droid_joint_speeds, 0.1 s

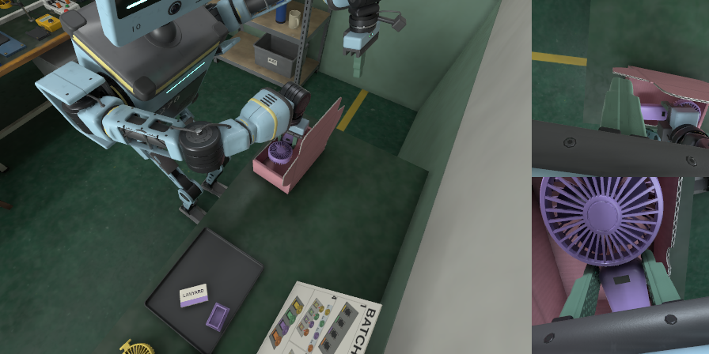R joints 123 -6 -95 73 -86 86 -16, 485 107 865, -1 0 -100, -100 -9 1, 43. L joints 151 40 -98 80 103 -93 35, 604 266 1109, 25 -3 -97, -9 -100 0, 0. Torso joints 354. Base. Camera 723 -425 1596, -26 44 -86, 84 55 2

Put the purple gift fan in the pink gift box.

[-0.25, -0.02, -0.17, -0.05, -0.19, -0.21, -0.01, 0.78, 0.00, 0.00, 0.00, 0.01, 0.00, 0.00, 0.01, 1.00, 0.000, 0.000, 0.000, 0.00]
